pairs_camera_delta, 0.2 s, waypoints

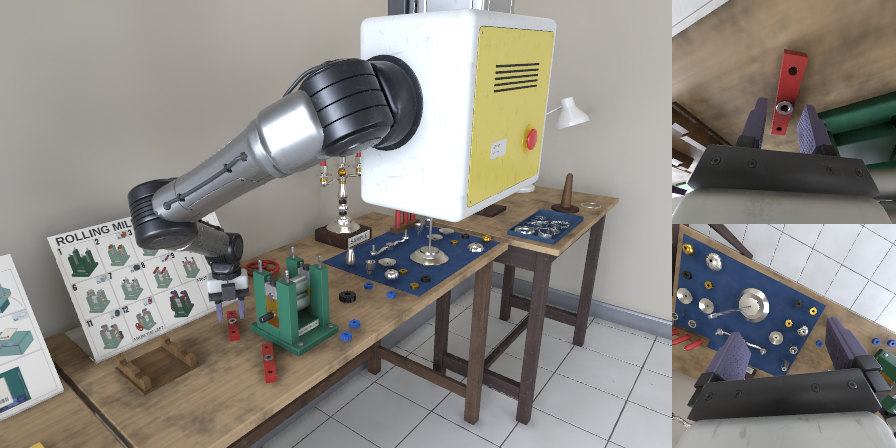R 244 -143 1338, 39 88 25, -12 32 -94, 94. L -259 219 1171, 3 95 32, 97 -11 24, 40. Base. Camera 625, -2 -95 -32

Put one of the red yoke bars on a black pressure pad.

R: position x=+0 y=-1 z=+0 | L: position x=+1 y=+25 z=+8
